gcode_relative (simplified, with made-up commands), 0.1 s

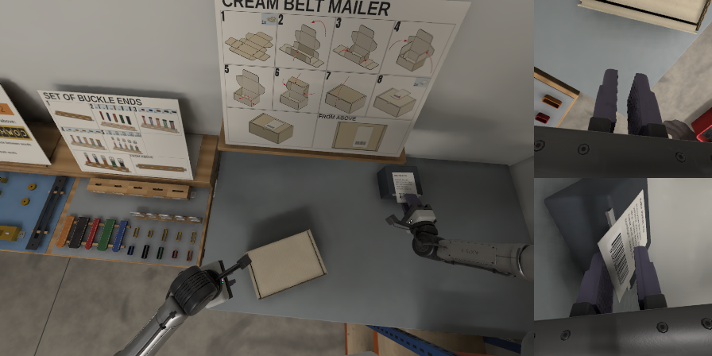R 372 -527 85, 92 -16 -37, 37 -6 93, 24. L 210 107 161, 6 -26 -96, -98 -22 0, 14. Base. Head -8 69. Camera 215 -8 886, 36 -5 -93, -14 -99 0

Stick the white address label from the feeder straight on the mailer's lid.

T1 G91 G1 X0.0 Y0.0 Z0.0 A0.0 B0.0 C0.0 S0.0
